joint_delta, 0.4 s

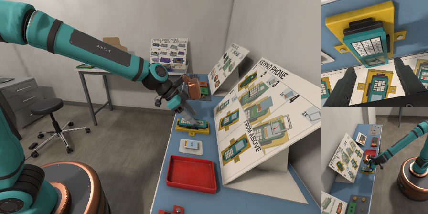R joints -48 2 115 -46 31 66, 600 468 55, 67 18 -72, -26 96 0, 62. Camera 728 -37 380, -42 77 -48, 88 47 -2

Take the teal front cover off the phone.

R500506510481489522500
